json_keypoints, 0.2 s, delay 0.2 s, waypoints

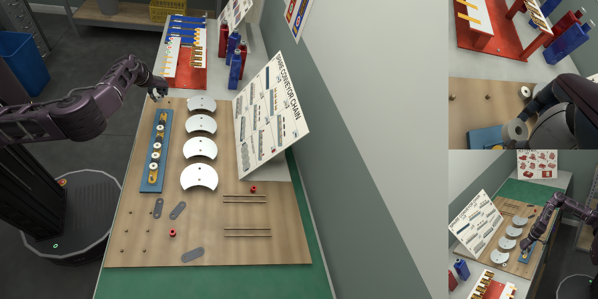R 537 20 927, 1 0 -100, 88 48 1, 13, tips 13 21 104, 12 55 105, 5 38 54, -8 35 49, -19 35 44. Base. Camera 500 -714 1527, 27 56 -78, 95 -31 11
{"arm": {"points": [536.8, 19.8, 1046.8, 523.0, 12.0, 926.7, 552.0, 28.0, 926.9], "thumb": [12.7, 20.8, 104.4], "index": [12.5, 55.3, 105.3], "middle": [5.5, 37.6, 54.1], "ring": [-8.1, 35.0, 48.7], "little": [-18.6, 35.0, 43.7]}, "base": [0.0, 0.0, 0.000]}

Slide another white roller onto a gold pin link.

{"arm": {"points": [517.2, -80.2, 1044.3, 508.4, -85.6, 924.4, 525.9, -76.0, 924.3], "thumb": [12.9, 29.0, 102.5], "index": [13.4, 48.4, 103.2], "middle": [5.5, 37.8, 54.2], "ring": [-8.2, 34.3, 49.5], "little": [-18.4, 35.0, 43.6]}, "base": [0.1, -0.1, 0.000]}
